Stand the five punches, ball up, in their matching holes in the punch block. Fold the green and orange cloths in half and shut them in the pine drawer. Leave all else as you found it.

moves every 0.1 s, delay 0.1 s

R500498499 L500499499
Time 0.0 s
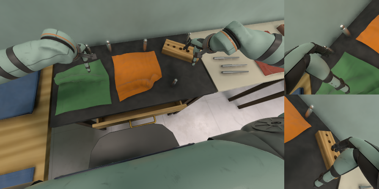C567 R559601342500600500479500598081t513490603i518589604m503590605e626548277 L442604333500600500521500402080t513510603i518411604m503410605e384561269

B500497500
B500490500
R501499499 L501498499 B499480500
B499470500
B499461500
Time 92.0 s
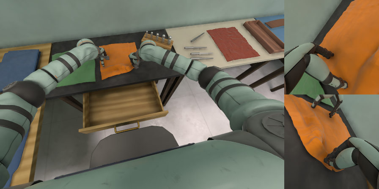C565 R491638365500600500433499574000t512540603i518537604m505539604e569588309 L443637376500600502500502400070t513503605i519421607m505419606e413579285

R513500475 Li501497498
R512499476 Li501496498
R511497480
R507492488 L500500499t500496501i500493499m500501500
R502487496 L500496499t500489501i500497499m500505500
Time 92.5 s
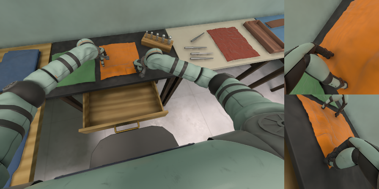C565 R498637353500600500433500574000t512540603i518537604m505539604e580591304 L443637376500600502500502400070t513503604i519421607m505419606e413579285

R500482500 L500485499t501482501i500501500m500508500
R499479499 L500474499t501483500i500505501m500508499
R500480498 L500473498t500509499i500500499m500495500
R500484498t503511495i498494497m499497498 L500478498
R500491499t502508497i499496498m499498499 L501487498
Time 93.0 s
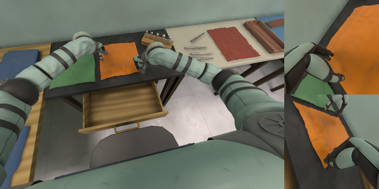C565 R498628353500600500433500574000t512540603i518537604m505539604e582587305 L443628375500600502500502400058t513493606i519421606m505423605e410576285

Rt501504498i501499500m499500500
Rt501498500i502502501m499501501
R500498499t500497500i501502501 L500498499
Rt500496500i501502501m499502501
Rt500497500
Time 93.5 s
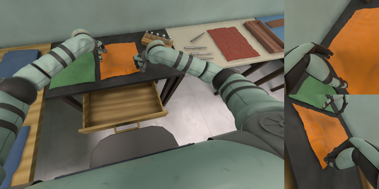C565 R498627352500600500433500574000t511539602i519540605m503540605e582587306 L443626375500600502500502400071t513503605i520419605m505418606e409575285

hold
R500499499t499498500 L499498498
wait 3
Li500499500
Rt499498501 Lt500502500i500497500m500498500
Lt500505500i499495500m499496500
Ri501502501 Lt500507499i498494499m499494500
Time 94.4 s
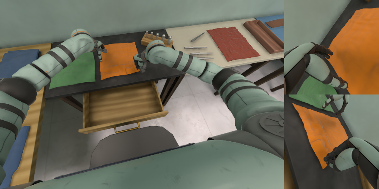C565 R498627353500600500433500574000t511539601i520540605m502541605e582587306 L443626375500600502500502400074t513504605i520416605m505417606e409575285

Rt499498500 Lm499494500
Lt500503499
hold
hold
R500499501 Lt500498501
R497499508500503500500t499494502i501503501m500504501 L500499499t500493501i500505501m499504499
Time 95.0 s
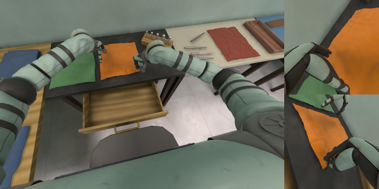C565 R498627353500600500433500574000t511538601i521542605m502542605e582587306 L443626375500600502500502400080t513510603i518411604m504411606e409575285

R495499516500507500500t498478504i501518503m498518503 L500500499t500493501
R493500521501509500500t498463503i501534502m499534502 L500501499t500495501i500505501m500504500
R493500522501509500500t500464500i499535500m500534499 L500501498500501499500i500503500m500504500
R493499522501509500500t502477499i499522499m502523498 L499500498t500501500i500501500m500502500
R493499522501509500500i497513497m502511497 L499500499t500494502i500505501m500504500
